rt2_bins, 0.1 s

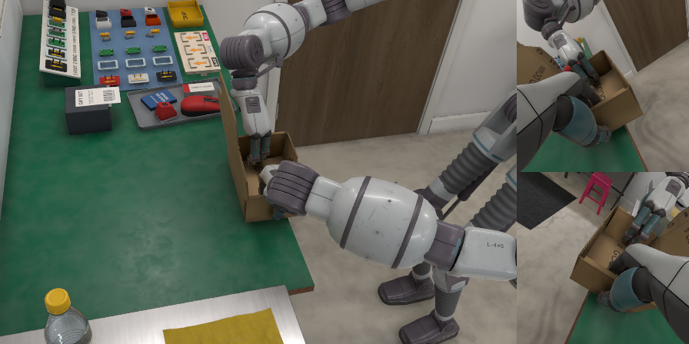R 655 -113 825, -1 -13 -99, 1 99 -13, 4, tips 22 59 152, 30 83 153, 5 83 152. L 667 114 836, 0 -12 -99, 3 99 -12, 29, tips 21 -48 153, 30 -97 154, 5 -97 155. Base. Camera 980 914 1731, -23 -70 -68, -96 26 6

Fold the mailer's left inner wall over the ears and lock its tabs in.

0 128 128 128 128 128 128 255 128 128 128 128 128 128 128 128 128 128 128 128 128 128 128 255 130 118 124 127 134 127 128 131 127 128 128 128
